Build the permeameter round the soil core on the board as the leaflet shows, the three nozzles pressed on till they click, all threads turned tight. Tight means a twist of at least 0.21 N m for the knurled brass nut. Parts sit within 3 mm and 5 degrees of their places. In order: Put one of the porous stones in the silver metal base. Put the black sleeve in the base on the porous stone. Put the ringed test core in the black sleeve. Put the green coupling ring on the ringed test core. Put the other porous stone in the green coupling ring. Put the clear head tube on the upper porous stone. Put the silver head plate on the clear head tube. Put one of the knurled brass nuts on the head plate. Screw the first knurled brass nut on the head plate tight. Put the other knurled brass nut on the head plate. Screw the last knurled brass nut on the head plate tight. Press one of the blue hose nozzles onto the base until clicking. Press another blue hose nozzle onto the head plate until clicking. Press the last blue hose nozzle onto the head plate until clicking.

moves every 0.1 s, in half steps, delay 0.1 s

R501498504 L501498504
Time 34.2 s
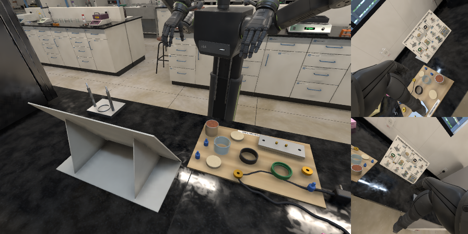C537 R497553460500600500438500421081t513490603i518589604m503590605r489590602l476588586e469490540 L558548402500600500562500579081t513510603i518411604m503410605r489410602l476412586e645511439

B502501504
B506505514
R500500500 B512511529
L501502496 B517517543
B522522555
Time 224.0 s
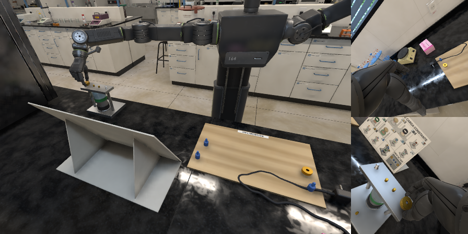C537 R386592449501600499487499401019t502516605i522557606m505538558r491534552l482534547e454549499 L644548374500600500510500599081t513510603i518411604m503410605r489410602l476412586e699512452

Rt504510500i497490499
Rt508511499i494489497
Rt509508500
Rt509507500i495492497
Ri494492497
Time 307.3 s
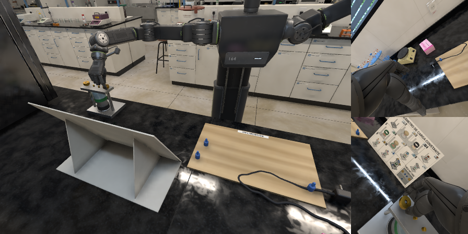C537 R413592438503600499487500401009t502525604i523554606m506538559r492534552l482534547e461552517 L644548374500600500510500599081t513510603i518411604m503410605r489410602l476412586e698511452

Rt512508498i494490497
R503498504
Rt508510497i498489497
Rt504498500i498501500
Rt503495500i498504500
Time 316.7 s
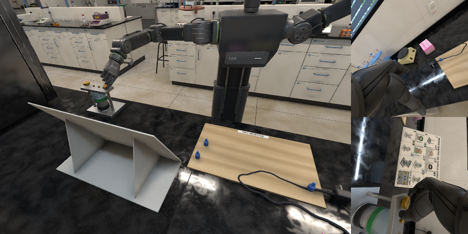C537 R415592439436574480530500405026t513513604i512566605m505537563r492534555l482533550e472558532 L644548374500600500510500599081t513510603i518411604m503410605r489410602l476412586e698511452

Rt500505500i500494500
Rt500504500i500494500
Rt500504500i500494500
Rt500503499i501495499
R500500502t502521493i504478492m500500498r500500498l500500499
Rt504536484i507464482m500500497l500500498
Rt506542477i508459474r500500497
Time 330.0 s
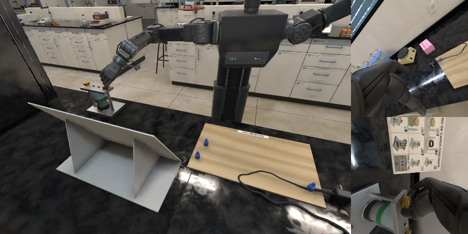C537 R414592438433574509487500401017t511519604i515559605m505538552r491536547l482535543e469558528 L644548374500600500510500599081t513510603i518411604m503410605r489410602l476412586e698511452

R502498502t501491500i498512501m500498506r500498505l500499502
Rt501494500i499508501m500498506r500499504l501498505
Rt501499500i500502500m500500505l500500503
Ri500497500m500500504r500500502l500500502
Ri500497500l500500501
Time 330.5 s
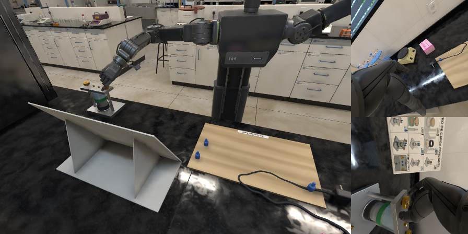C537 R414592438434574509487500401030t512510604i513570606m505536559r491535552l482533547e469558528 L644548374500600500510500599081t513510603i518411604m503410605r489410602l476412586e698511452

Rr500500502l500500501
Rr500500502l500500501
Rl500500501
hold
Rt500498501i500503500r500500501l501500501
R500496502t500492501i500509500
R500494502t500487500i500514500
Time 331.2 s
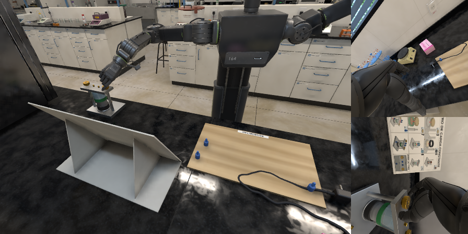C537 R414592438434574509487500401030t512510605i513569606m505536562r491534555l482533549e469558528 L644548374500600500510500599081t513510603i518411604m503410605r489410602l476412586e698511452

R500484502t500488500i500512500l500499501
R502470502r500499500e500500500
R502454502e497494496
R502442502e498494498
R502444502
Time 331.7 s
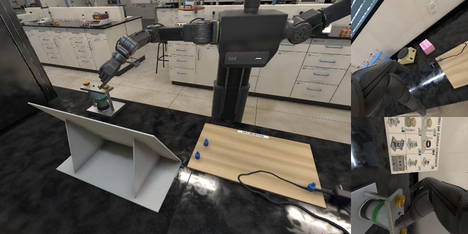C537 R414587438434574509487500401051t512496605i513583606m505536562r491534555l482532550e469557528 L644548374500600500510500599081t513510603i518411604m503410605r489410602l476412586e698511452

R502456502
R502472502
hold
hold
hold
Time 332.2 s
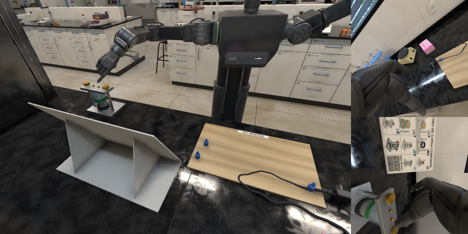C537 R415581438434574509487500401051t512496605i513583606m505536562r491533555l482532550e468556527 L644548374500600500510500599081t513510603i518411604m503410605r489410602l476412586e698511452

hold
Rm500500501
Rt500498499i502502499m499501510
Rt500496499i505504499m499510528
Rt500494499i506506499m499535540
Ri505505499m501546532
Rm501538515
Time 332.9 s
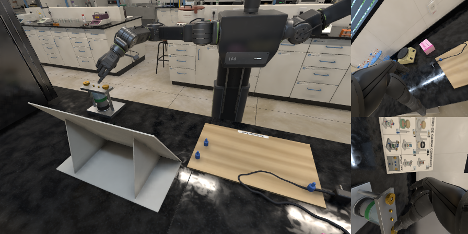C537 R415581438434574509487500401068t512491604i518588604m504556599r491533555l482532550e468556527 L644548374500600500510500599081t513510603i518411604m503410605r489410602l476412586e698511452

Rm501524502
hold
Rm500506499
hold
R509502494500500498500t500509501i500496500m500495499
R522506484499502494500t500515501i500490500m500489500
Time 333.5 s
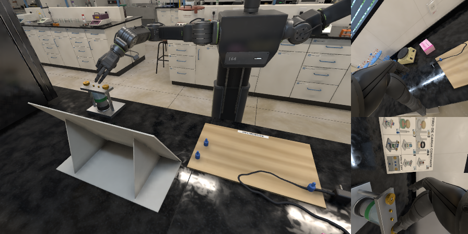C537 R415581438434574509487500401081t512490603i519586605m505589605r491533555l482532550e468556527 L644548374500600500510500599081t513510603i518411604m503410605r489410602l476412586e698511452

R549516463498502486500t500514501m500488500
R577524440494504479500t500512500i501495498m500488500e473502458
R602532418493506471500t500510500i501494499m500488500e462502442
R618538405490510465500t500506500i500490500m500489500e457504424
R625542400489510461500t500504500i500494500m500495500
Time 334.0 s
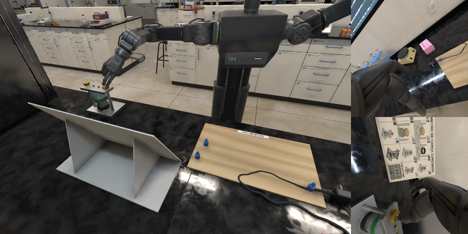C537 R425584430441581508485499401052t512509605i520574605m505573605r491533555l482532550e465556522 L644548374500600500510500599081t513510603i518411604m503410605r489410602l476412586e698511452

R629542399489510459500i500495500m500497500
R631544399489510457500t501510499i500496500m500495499l501500499
R631544399489510457500t500501500i500498500m500499500l501500500
R631544399488510455500
R629544399488510455500
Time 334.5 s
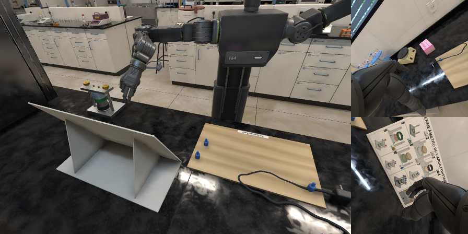C537 R451594409466594506477497403035t513517604i520565605m505564605r491533555l482532550e456553503 L644548374500600500510500599081t513510603i518411604m503410605r489410602l476412586e698510452

R629544399488512455500
R629544399486512456500
R630544397487510458500
R631544399487510460500
R631546399490508463500
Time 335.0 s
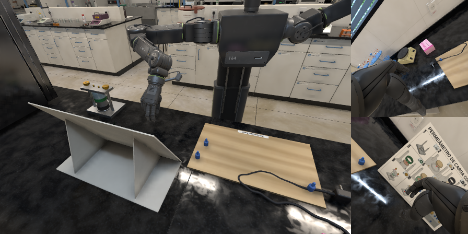C537 R477603388495600500468498405040t512514605i520565605m505566605r491533555l482532550e452549477 L644548374500600500510500599081t513510603i518411604m503410605r489410602l476412586e698511452

R629546399490508467500
R622544404491506473500e540508365
R609538414492506479500
R588532432493504485500
R563526453494502489500
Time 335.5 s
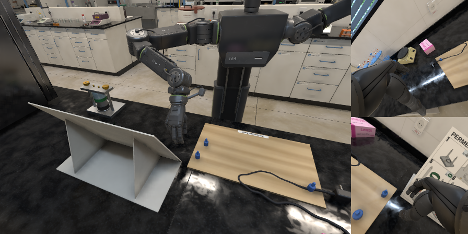C537 R503612368516599494463501407040t512513605i520565605m505566605r491533555l482532550e458550450 L644548374500600500510500599081t513510603i518411604m503410605r489410602l476412586e698511452

R540520471
hold
hold
hold
hold
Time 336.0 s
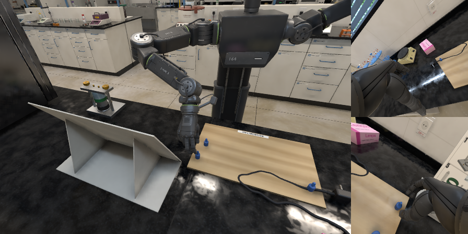C537 R511616361521597492462500407040t512513605i520565605m505566605r491533555l482532550e463552442 L644548374500600500510500599081t513510603i518411604m503410605r489410602l476412586e698511453

hold
hold
R498498502
R496498503
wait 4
R502510500t500505500i500495500m500495500
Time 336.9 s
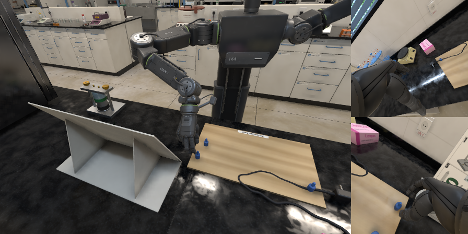C537 R511616361521597491462500407040t512513605i520565605m505566605r491533555l482532550e463552442 L644548374500600500510500599081t513510603i518411604m503410605r489410602l476412586e698511453

R504522499
R508538499500502500500i500495500m500495500
R510548498t500505500i500495500m500495500
R510544498i500495500m500495500
R508534499t500505500i500495500m500495500
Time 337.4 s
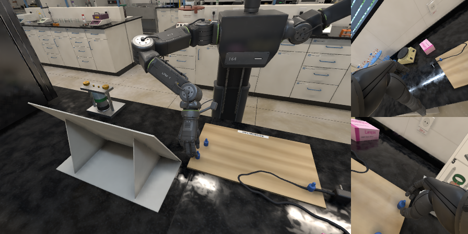C537 R512622360521597492461500408026t512520605i520558605m505559605r491533555l482532550e464555440 L644548374500600500510500599081t513510603i518411604m503410605r489410602l476412586e698511453

R504520501t500505500i500495500m500495500
Rt500505500i500495500m500495500
Rt500505500i500495500m500495500
Rt500505500i500495500m500495500
Rt500500499i500499500m500495500
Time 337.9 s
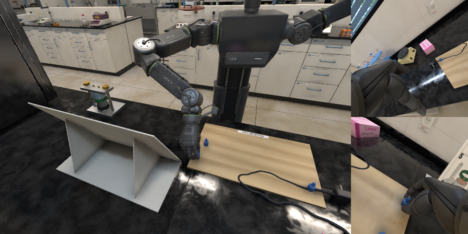C537 R513626360521597491461500408014t513525605i520552606m505551605r491533555l482532550e465557439 L644548374500600500510500599081t513510603i518411604m503410605r489410602l476412586e698511453

Rt500503499i500498499m500499499
Rt501509497i499495498m500498498l500501499
Rt501515496i499493498m500496498r500500498l500500498
Rt501513496
Rr500500497l501500498
Rt502512497m500495498l501500498
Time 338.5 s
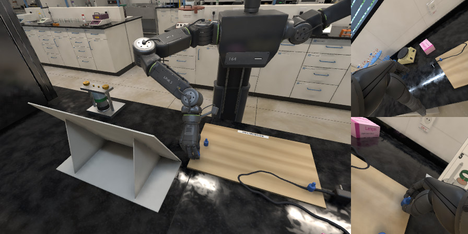C537 R513626360521597491461500408011t512527604i521551606m505550605r492533554l482533549e465557439 L644548374500600500510500599081t513510603i518411604m503410605r489410602l476412586e698511453

Ri498492498r500500498
Rr500500498l500500498
hold
Rr500500498l500500498
hold
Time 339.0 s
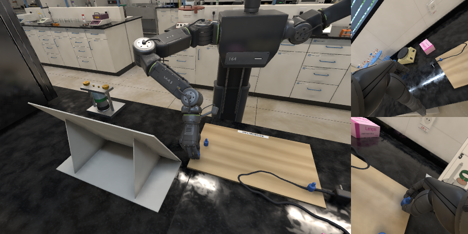C537 R513626360521597491461500408011t512527605i520551606m506550605r492533550l482533545e465557439 L644548374500600500510500599081t513510603i518411604m503410605r489410602l476412586e698511453

R498488502t502513496i498492497r500501498l500501498
R495470507e495480505
R481446521500506500500
R461426547500514500500r500501499l500501499
R436422576500524500500t503514495m499494497
R414428602500532500500t503516495i498491497m499493497
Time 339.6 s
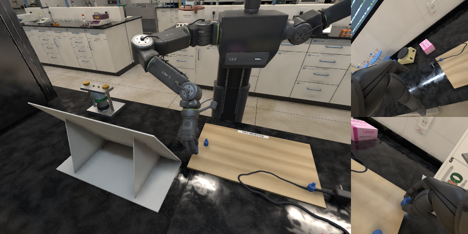C537 R510619362520597491459500409011t512527605i520551606m506550605r492534548l482534543e462553442 L644548374500600500510500599081t513510603i518411604m503410605r489410602l476412586e698511453

R399440619500536500500r500501499l500501500
R392448628500540500500m500494497
R390452630502542500500
R391452632502544500500
R391454632502546500500
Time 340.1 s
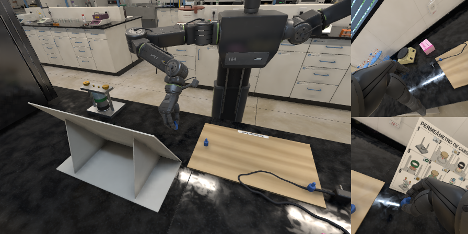C537 R491607384518597485438499421010t513527605i520551606m505549605r492535547l482535543e453551470 L644548374500600500510500599081t513510603i518411604m503410605r489410602l476412586e698511453

R389454633502548500500
R389460635502548500500
R387466635502548502500
R387474637502548502500e552474649 Le502500500
R387482637502548502500t501515494r499501500e561446634
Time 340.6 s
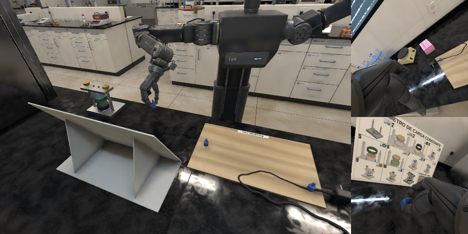C537 R469598410513597480417500445010t513527605i520551606m506549605r492535547l482535543e456552503 L644548374500600500510500599081t513510603i518411604m503410605r489410602l476412586e698511452

R385488637502550502500e568434622
R385494637502550502500e571450610
R385498637500548502500e573468595
R385504635500546502500e572480587
R385506635500542502500e567488574
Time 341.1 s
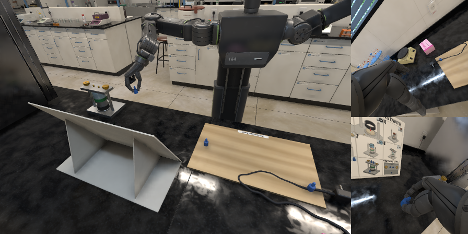C537 R446596436506597478403500475010t513527604i520551606m506549605r491536547l481535543e469543528 L644548374500600500510500599081t513510603i518411604m503410605r489410602l476412586e698511452

R385508635502538500500e558492557
R390510626502532500500
R396516613500526502500t500515495
R404532581500520502500
R410552542500514502500
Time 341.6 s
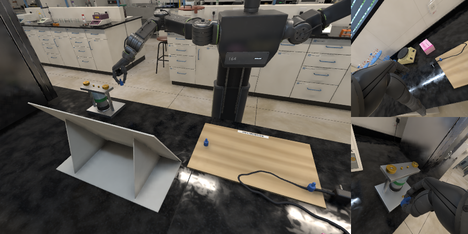C537 R424598462501597477400501500010t513527604i520551606m506549605r491536547l481535543e480541539 L644548374500600500510500599081t513510603i518411604m503410605r489410602l476412586e698511452

R421570501502510502500
R434580469
R451576453500504502500
R470560452500502502500
R484540464
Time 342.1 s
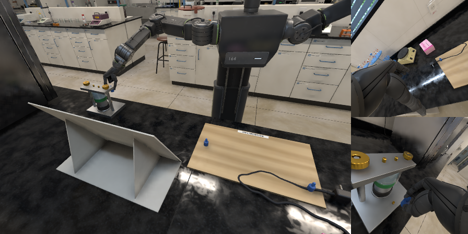C537 R408611464499597477400501507010t512527604i520551606m506549605r491536547l481535543e473546532 L644548374500600500510500599081t513510603i518411604m503410605r489410602l476412586e698511452

hold
R498508490
hold
hold
hold
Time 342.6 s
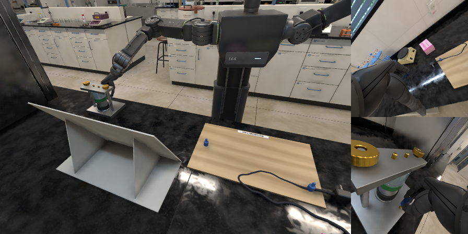C537 R406616459498597477400500508010t512527604i520551606m506549605r491536547l481535543e468548528 L644548374500600500510500599081t513510603i518411604m503410605r489410602l476412586e698511452

Rt502515495i499490496
hold
R502498502
R504498501
hold
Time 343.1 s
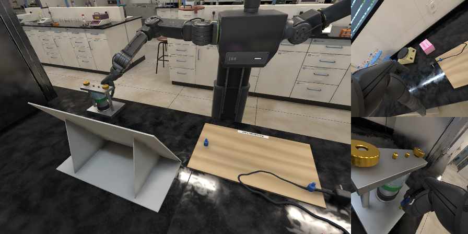C537 R406616459498597477400500508010t512527604i521550605m506549605r491536547l481535543e468548528 L644548374500600500510500599081t513510603i518411604m503410605r489410602l476412586e698511452

hold
hold
R502502500507500503500t503515496i498491497e498506498
R504506499511500506500
R506514497514500508500
R504522499
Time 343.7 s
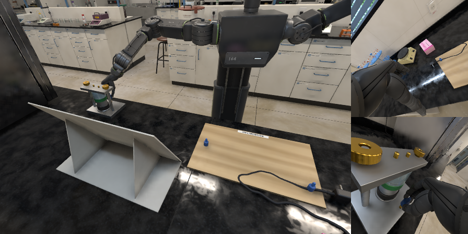C537 R406616459497598480400498508010t512527605i521551605m506549605r491536547l481535543e468549527 L644548374500600500510500599081t513510603i518411604m503410605r489410602l476412586e698511452

R502524500507500505500
R502524500
R502516502
hold
hold
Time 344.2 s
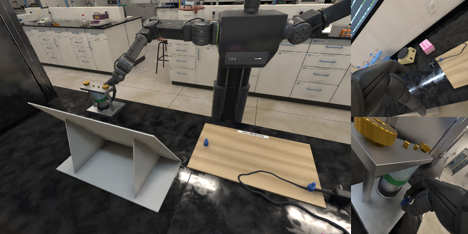C537 R406621459494599485400495508010t512527605i521551606m506550605r491536547l481535543e467550525 L644548374500600500510500599081t513510603i518411604m503410605r489410602l476412586e698511452

hold
R502502500
hold
hold
Rt504522491i497487495m499490495
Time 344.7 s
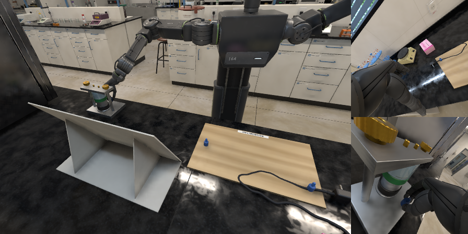C537 R406621459493599485400494508010t512527605i521551606m506550605r491536547l481535543e467550525 L644548374500600500510500599081t513510603i518411604m503410605r489410602l476412586e698511452

R500502500t504524490i497486495m499489495
hold
Ri497485494
R500504500
R500510500
